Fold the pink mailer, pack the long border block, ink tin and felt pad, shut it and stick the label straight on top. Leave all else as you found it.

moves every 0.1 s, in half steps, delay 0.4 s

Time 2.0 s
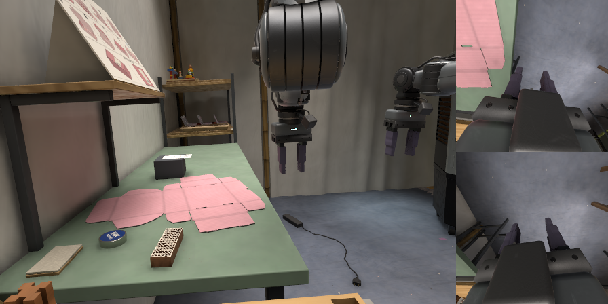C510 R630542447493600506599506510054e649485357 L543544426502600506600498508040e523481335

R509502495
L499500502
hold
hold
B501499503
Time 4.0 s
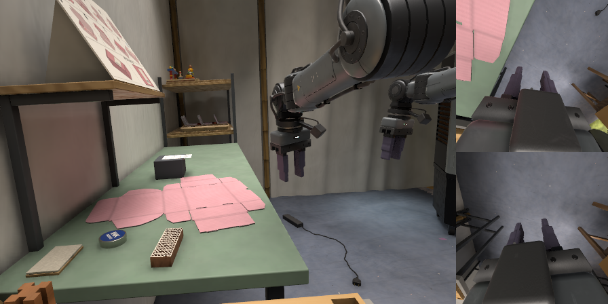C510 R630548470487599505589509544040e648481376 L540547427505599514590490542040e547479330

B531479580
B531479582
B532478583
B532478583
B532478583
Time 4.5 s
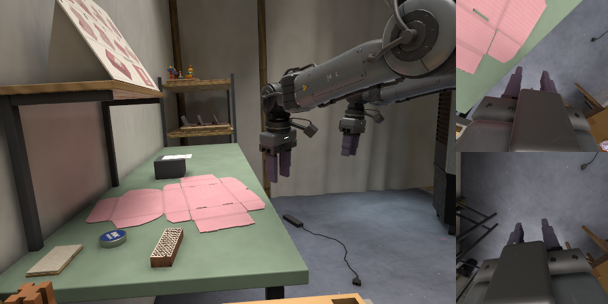C510 R605547494486599501573509567040e649481408 L531547427501599514575490566040e565479336

R500500500 B532478583
B532478583
B532479581
B531479579
B530479577
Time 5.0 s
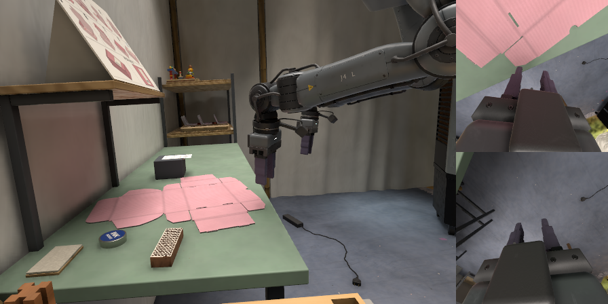C510 R567548511487599496546509589040e636481449 L520547423496599514547490587040e585479351

B529480575
B528481571
B526482567
B524483564
B522484560
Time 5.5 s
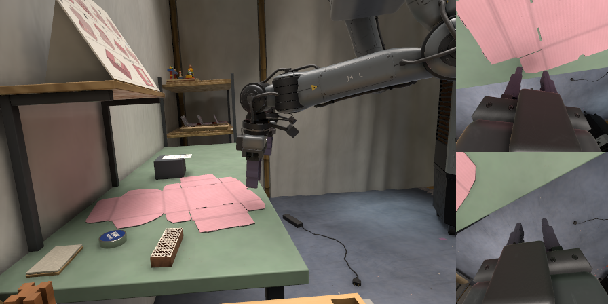C510 R534548515488599493520509598040e620481471 L513547418492599512522490597040e594479364

B521485554
B519487549
B517488544
B514489538
B512491533
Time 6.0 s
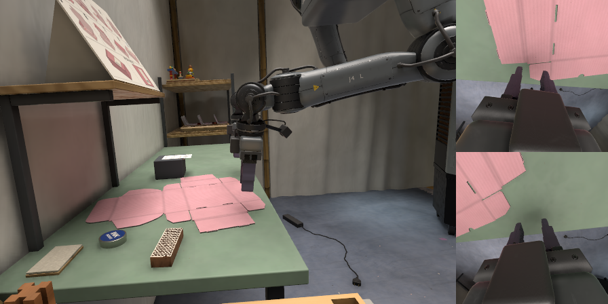C510 R504547511490599490495509599040e597481490 L509547411489599510497490599040e600479380

B510493527
B508494520
B505496514
B502498508
hold
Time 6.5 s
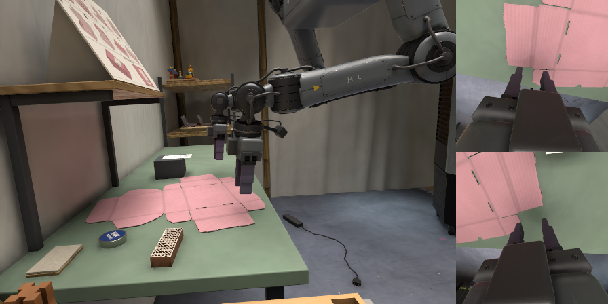C510 R487547505492599489480509598040e581481498 L506547407488599508482490598040e602479390

hold
hold
hold
R500496500 L500496500
R500486500e500486500 L500486500e500486500
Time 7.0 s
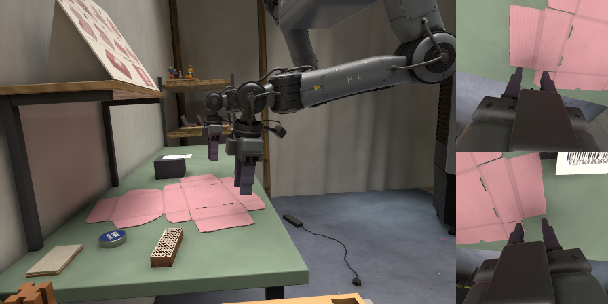C510 R483548503492599489477509597040e576481500 L506547405488599507479490597040e602479393

R500470500e499468502 L500470500e500468500
R500458500e500458500 L500458500e500458500
R500450500e502458496 L500450500e501458498
R500452500e502460496 L500450500e501460498
R500460500e500460500 L500460500e500460500
R500460500e499460502 L500462500e499460502
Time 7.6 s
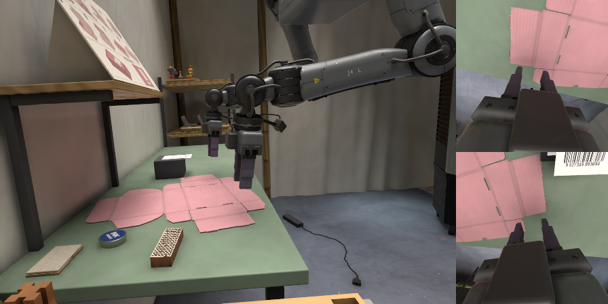C510 R483541503492599489477509597040e577475500 L506541405488599507479490597040e602473393

R500460500e499460502 L500462500e500460500
R500464500e500460500 L500462500e500460500
R500472500e498460504 L500472500e499460502
Re498476504 L500488500e499476502
L500498500e500494500
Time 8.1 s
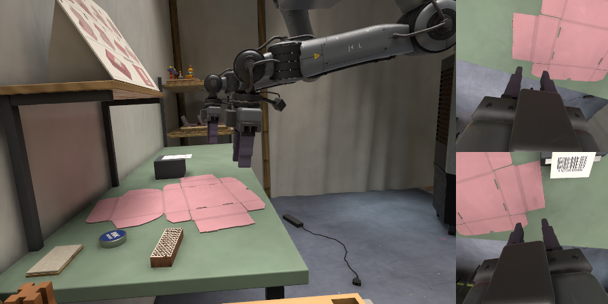C510 R483530503492599489477509597040e577466500 L506530405488599507479490597040e602464393

hold
hold
R500498500
R498500499 L498502499
R484514491500498500500 L488516492500498500500
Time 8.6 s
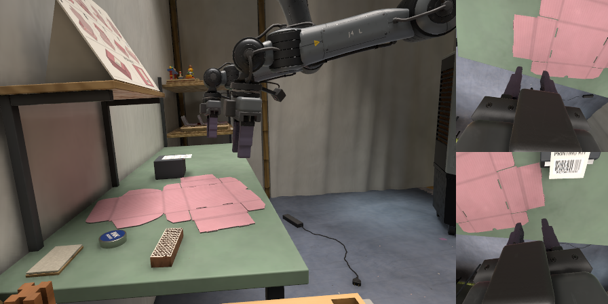C510 R483526503492599489477509597040e576459500 L506525405488599507479490597040e602457393

R468532483 L476530485
R461536480500498500500 L471536482500496500500
R466534482500496500500 L475534482
R480522486 L487522490
hold
hold
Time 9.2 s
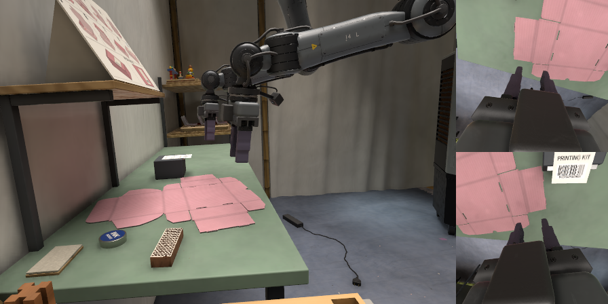C510 R480529501492599488476509597040e573460503 L504529404488599507478490597040e599458395

hold
R484536510502500496500 L490538482502498496500
R468574521502500492500 L485576466502498492500
R462588524502500490500 L480588467502500490500
R471588520502500490500 L485586466502500490500
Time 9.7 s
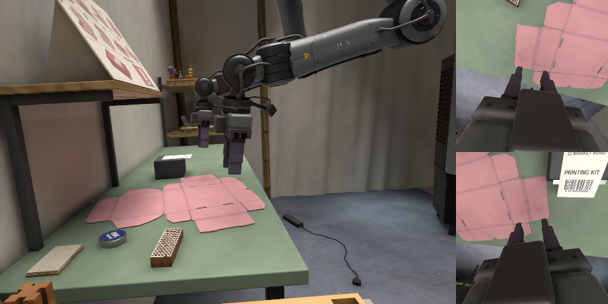C510 R475534498493599488474509596040e568462505 L500534401488599507476490597040e595459396

R483580514502500490500 L491578476502500492500
R490566508503500495500 L495566487503500495500
R496548505 L499548493
R500530500500500500500 L501530498
R500514500 L501514498
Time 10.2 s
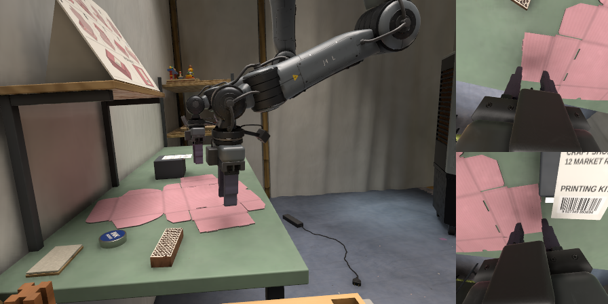C510 R468552503500599490475510596040e552464509 L497552394495599509475490596040e583462398

hold
L500506500500500500500
hold
L499504502
R502502490 L496502509
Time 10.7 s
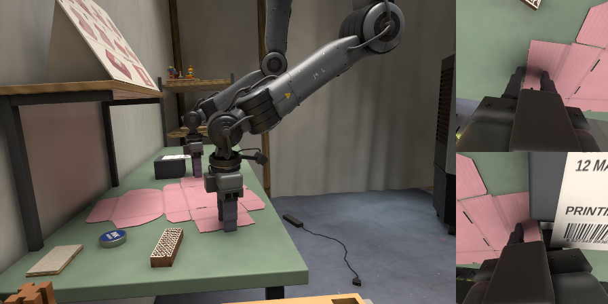C510 R467563504502600491475509596039e544463511 L496563392497600509475490596040e575463397

R504500482 L493500519
R506500478 L492500523
R505498485 L494498517
R504488486 L496488514
R507478485 L496478514
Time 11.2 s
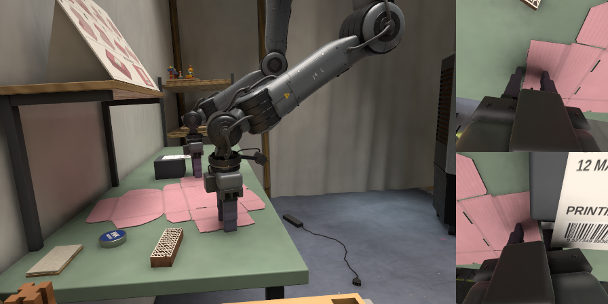C510 R467563503502600492475509597040e544463511 L496563392498600509474491596041e575463396

R518482475496502498500 L501480503504504502500
R533492467496504498500 L505488489504508502500
R546496457496506498500 L509494476502508501500
R552498454496508498500 L511494472502510501500
R549498456496508498500 L511494476504510502500
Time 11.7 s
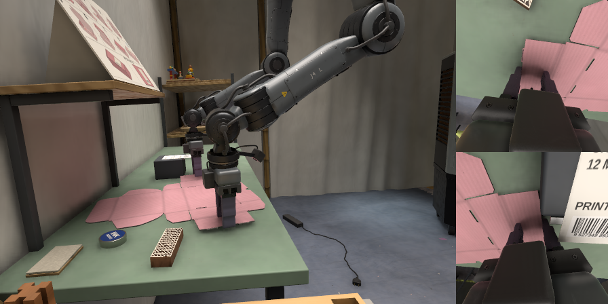C510 R468560501502600492476508597042e548464510 L495560394498600508475492596043e577463397

R541496459496506498500 L509492484504508500500
R527484466 L504484500
R508472482 L498474508
R503464475 L495466526
R508462464 L494462537
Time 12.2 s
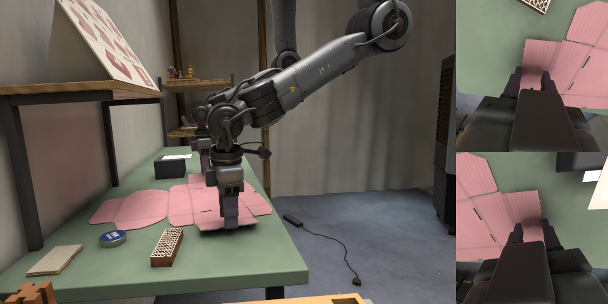C510 R477559494501600492482508598041e557463508 L497559387498600508482492598041e578463395

R510468454 L492466545
R508476459500502500500 L494476541
R501490494 L498490508
R496502529 L504502471
R493510543 L507508457
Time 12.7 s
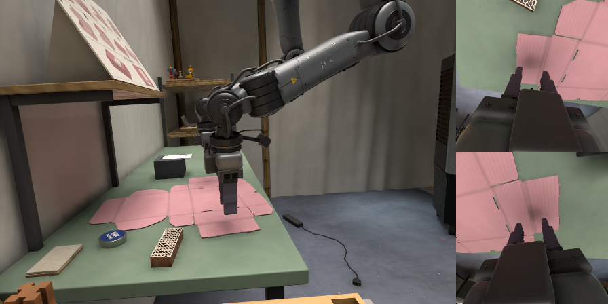C510 R482550484502600491483509598040e563463507 L497550393498600510483490598040e582462398

R489508539499500502500 L503508460499500502500
R472492509498498510500 L477494483497500512500
R454478475497500521500 L451478506497500521500
R448472461495500524500 L437470517495500524500
R450472461495500524500 L436472519495500524500
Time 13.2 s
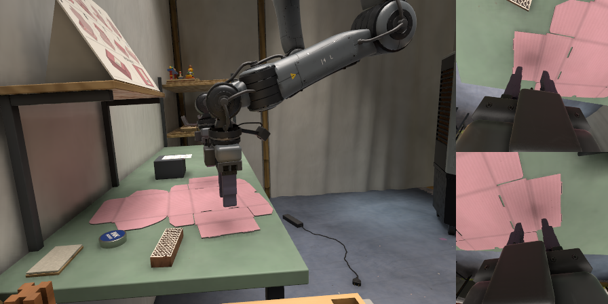C510 R481549486502600491484509598040e564463507 L497549391499600510483490598040e582462398

R454474466496500522500 L446474517496500522500
R462478473498500519500 L457478513496500518500
R479488484498500510500 L476488509498500510500
R492496494498500504500
L498500499
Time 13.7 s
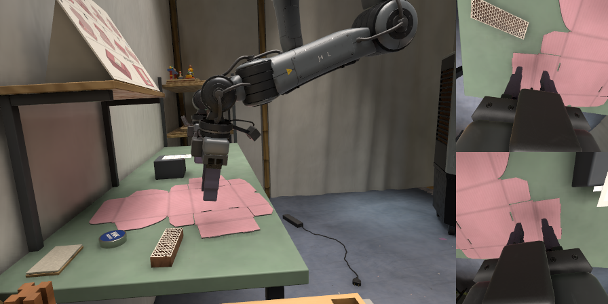C510 R470544481485598488482509598040e563463507 L485544392481598507485490598040e581463396

R502500501
R504504506501500498500 L505504498501500498500
R519522535503498488500 L534522485503500488500
R535542567504498478500 L564544472504498478500
R543556579504498473500 L576558469505498474500
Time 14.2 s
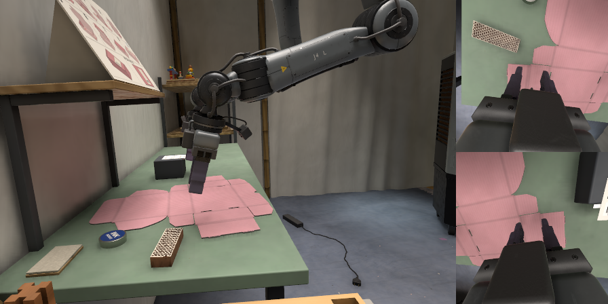C510 R465541477476596486481509598040e562463507 L479541393473596505485491599040e581463395

R539562573505498474500 L569562470505498474500
R530564555506498478500 L550564477503498479500
R519560535502498486500 L531560486502498486500
R510546518 L515544491502498492500
R502530505501500498500 L504528495
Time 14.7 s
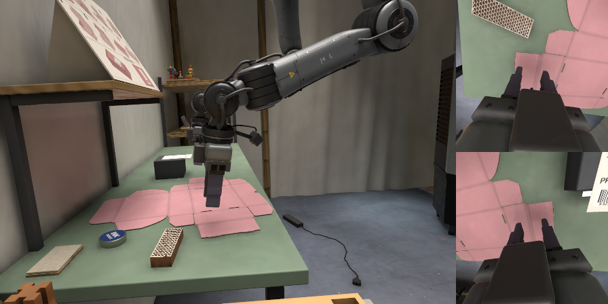C510 R471549489490599488481510598040e561463507 L490549388486599508483490598040e581463396

R500514500 L501514498
hold
L500504500
hold
R499504497 L499504502
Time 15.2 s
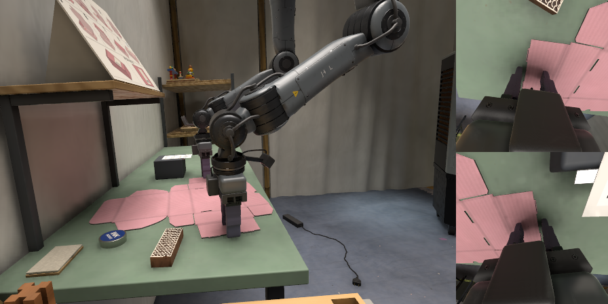C510 R476563498502600490481510598039e554464509 L498563385498600510481490598040e576463394

R501502489 L498502510
R503500479 L495500520
R505500476 L494500523
R504498482 L497498516
R504488482 L497488516
R504476482 L496476518
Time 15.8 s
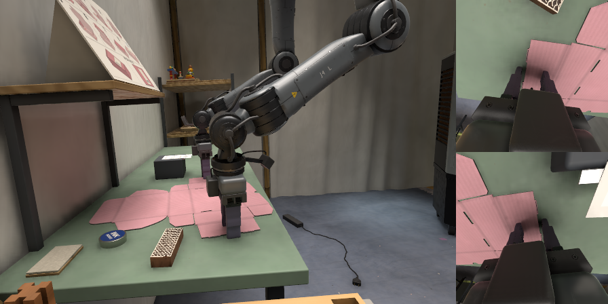C510 R476563497502600491481509598040e554464509 L498563386498600509480491598041e576463394

R505466476 L495464526
R507462470 L495460531
R505474474496498498507 L494474528504502502507
R505494480
hold
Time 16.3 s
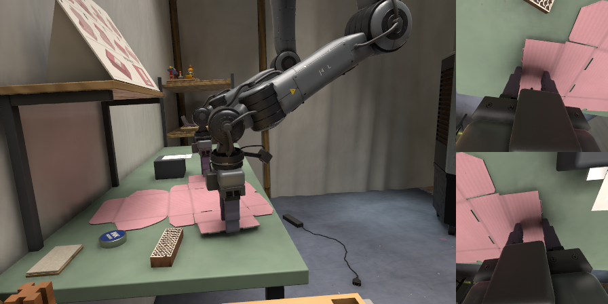C510 R477558495501600493482507598043e556463509 L498558388498600508480492598044e579463395

hold
hold
hold
hold
R506484468 L494484532
R510468450 L490468550
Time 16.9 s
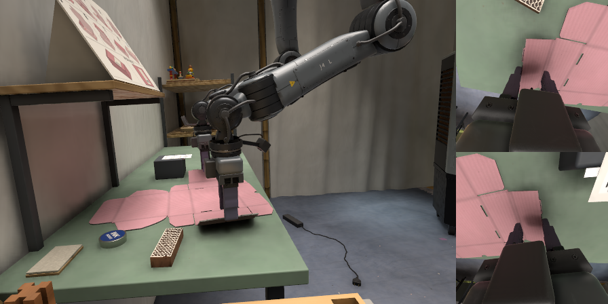C510 R477555493502600493481507598043e558463509 L497555389499600507480493598043e580463395

R512470440 L487468562
R514482447 L490480550
R506492483 L500490509
R497504521496500498510 L508500473
R493508539 L508508458
R489506539499500502500 L502506461501500503500
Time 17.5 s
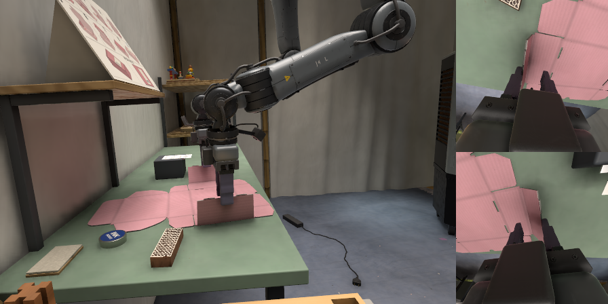C510 R478549485502600492481508598041e560463508 L495549398498600509481491598041e581463397

R472492509499500513500 L477492483499500511500
R456478475497500521500 L451478506495500520500
R448470461495500524489 L436472515494500523500
R448470461495500524500 L436472515495500524500
R455474464494500522500e500498491 L445474514496500522500
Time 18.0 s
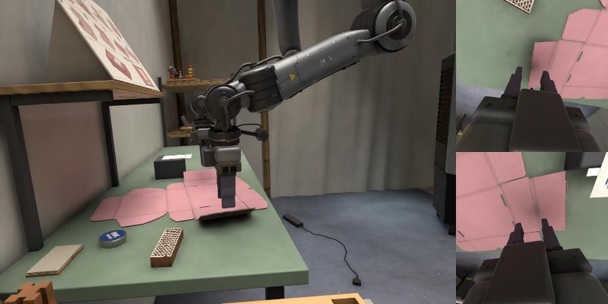C510 R476549491501600491481509598047e560463507 L496549391496599509481490598041e582462398

R465480471496500518500e501498489 L457478513496500518500
R480488482497500512500e500500496 L475488506498500510500
L490496502
R499500502
hold
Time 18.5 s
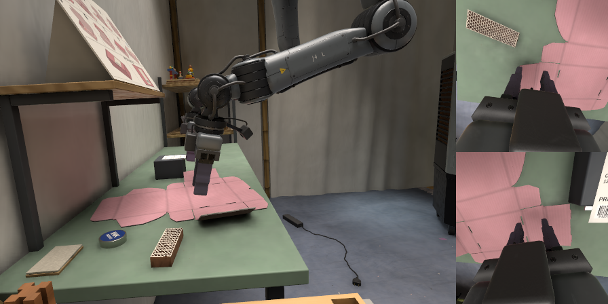C510 R463542481480597486479509597040e560463506 L480542396476597505483491598041e581463395

hold
hold
R478522490500498500500 L479522526500498500500
R459546479500496500500 L458542553500496500500
R450554479500496500500 L447550562499494502500
R460558482500496500500 L456556552
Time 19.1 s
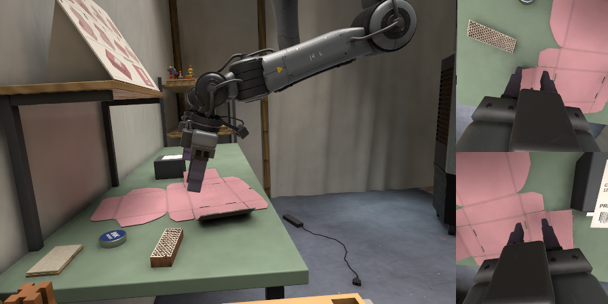C510 R462541480476596486478509597040e560463506 L478541396473596505483491598041e580463394

R477558487500496500500 L473560538500496500500
R488552492500496500500 L483554523
R495538497 L492542512
R501528498 L499528502
R508514493500502500500 L503514493
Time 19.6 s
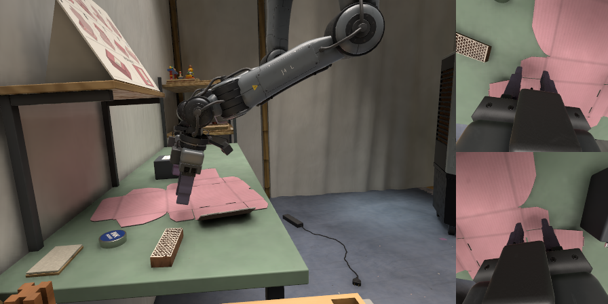C510 R452554475477596485475509596040e546463503 L468554409472596503480491598041e567463397

R513504486500504500500 L505504485500504500500
R522504475500506500500 L509504471500506500500
R532504464498508499500 L514504460501508498500
R535506463498508499500 L517504459501508498500
R529504470498506499500 L514502465500506500500
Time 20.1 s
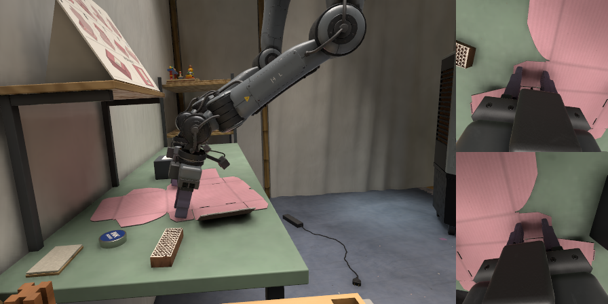C510 R451562474477596485475509596040e539462502 L466562411472596503479491597040e559462399

R522494481499504497500 L510492478500504500500
R511480494 L507480485
R494464523 L505466476
R489462548 L506462459
R495476535 L506476468
